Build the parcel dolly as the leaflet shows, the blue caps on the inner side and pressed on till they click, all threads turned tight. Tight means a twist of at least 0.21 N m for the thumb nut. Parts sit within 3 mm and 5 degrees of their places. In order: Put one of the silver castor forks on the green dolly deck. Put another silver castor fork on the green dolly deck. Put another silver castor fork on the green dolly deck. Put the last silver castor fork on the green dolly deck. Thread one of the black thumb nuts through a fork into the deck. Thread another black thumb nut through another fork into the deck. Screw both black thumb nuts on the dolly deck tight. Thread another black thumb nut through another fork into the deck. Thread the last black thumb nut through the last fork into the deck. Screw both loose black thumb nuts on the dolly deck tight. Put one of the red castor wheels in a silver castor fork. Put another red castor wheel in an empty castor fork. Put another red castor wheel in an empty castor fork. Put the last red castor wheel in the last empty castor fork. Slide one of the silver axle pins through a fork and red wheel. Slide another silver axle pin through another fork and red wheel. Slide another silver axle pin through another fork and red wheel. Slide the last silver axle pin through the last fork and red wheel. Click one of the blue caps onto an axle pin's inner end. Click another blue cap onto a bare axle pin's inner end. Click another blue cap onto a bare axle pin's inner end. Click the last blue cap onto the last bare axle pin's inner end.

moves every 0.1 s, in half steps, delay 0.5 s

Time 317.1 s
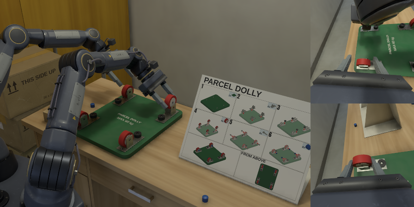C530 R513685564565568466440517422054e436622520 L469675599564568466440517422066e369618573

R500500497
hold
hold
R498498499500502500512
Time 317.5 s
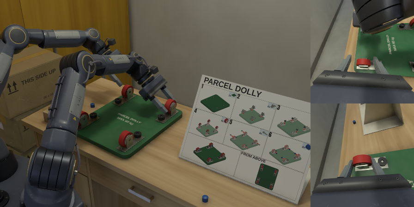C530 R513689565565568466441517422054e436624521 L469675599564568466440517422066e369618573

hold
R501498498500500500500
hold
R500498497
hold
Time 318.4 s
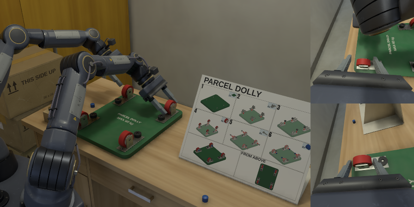C530 R514689565564568466440517422066e437624521 L469675599564568466440517422066e369618573

R500492497 L489498494498498499466
R500482497 L475498490497496500500
R498466499 L448498484497492500500e446472497
R498454499 L422502479494486501500
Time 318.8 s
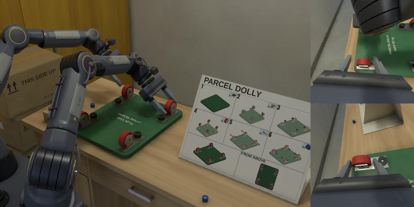C530 R513689565564568466440517422066e436624521 L469675599564568466440517422066e369618573

R498446499 L397510471492482501500
R500448497 L385516467489480501500
R501462498 L378514464488480503500
R501474498 L374510463488480503500
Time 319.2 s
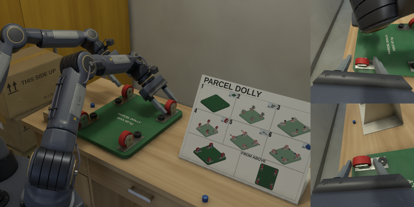C530 R513687564564568466440517422066e436623520 L466675598565568466442516420066e363615573

L378504464489480501500
L380502465489482501500
L390504468489486501500
R500498497 L409506473492490501500
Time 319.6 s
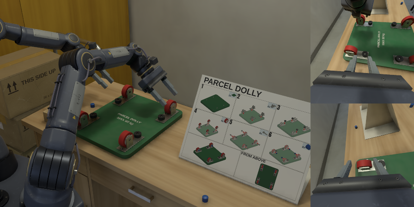C530 R513677565564569466440517422066e437619518 L444678592569566471453511412032e343605566

L434506480
L462504487497498500500
L484504495
hold
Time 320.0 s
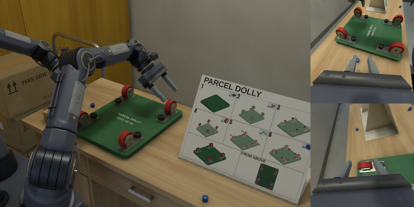C530 R513675565564568466440517422066e437619518 L419679585572565476466503406032e328597553

hold
hold
hold
hold
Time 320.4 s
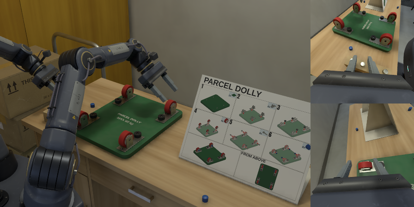C530 R513675565564568466440517422066e437619518 L407680582573564477470500405032e324595547

hold
L503498497
hold
hold
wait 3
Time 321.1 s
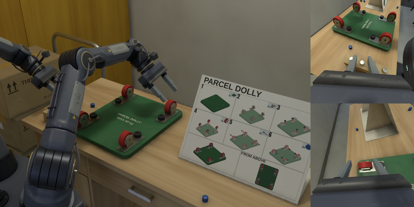C530 R513675565564568466440517422066e437619518 L407681582573564477470500405032e324595548

hold
L500500497
L500504497
L500512497
L500518497
L498522496
L498520496
L500514497
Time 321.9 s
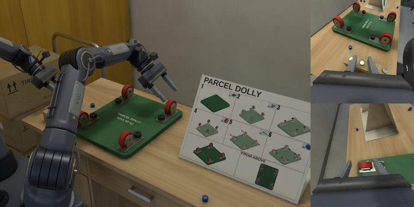C530 R513675565564568466440517422066e437619518 L407681582573564477470500405032e324595548

L501508498
L500504497
hold
hold
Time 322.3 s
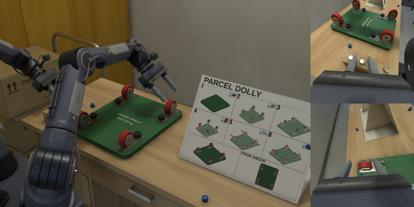C530 R513675565564568466440517422066e437619518 L406685581573564476470500405032e325596550

L501498498500500500468
hold
hold
hold
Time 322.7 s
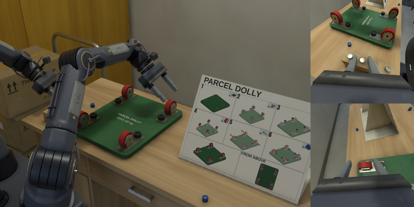C530 R513675565564568466440517422066e437619518 L407687581573564477470500405032e325597551

hold
L500498497
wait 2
L500492497
L500484497
L501470498
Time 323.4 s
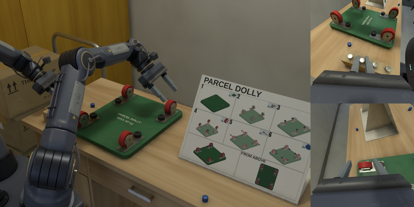C530 R513675565564568466440517422066e437619518 L407687581573564476470500405014e325597552

L501460498
L500448497503502500500
L499444494506504499500
L499444492514514496500
L499452489523524493500
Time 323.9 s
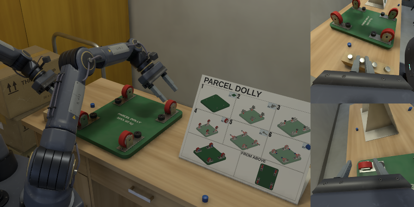C530 R513675565564568466440517422066e437619518 L406685581573564476470500405014e325596549

L498464483536538490500
L498474478546546488500
L497482475553554486500
L498488473554556484500
